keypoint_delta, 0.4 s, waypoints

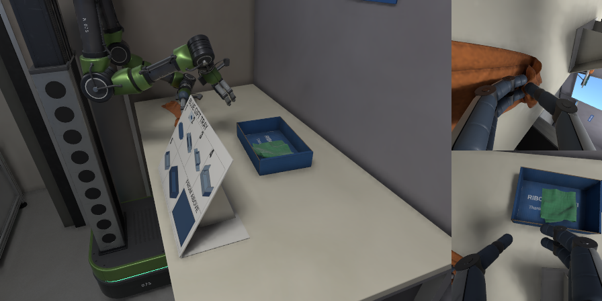R -12 423 1045, 47 87 15, 45 -9 -89, 42, tips 0 -30 145, 12 29 147, -12 29 146. L -214 593 1226, 0 68 -73, -1 -73 -68, 0, tips 0 5 145, 12 -8 147, -12 -8 146. Base. Camera 625, -2 53 85, 100 4 0

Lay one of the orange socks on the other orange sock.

R500500500498501504502500496t500500500i500500500m500501500 L500504518500495496500496496t500484492i500513494m500511495 B500500500
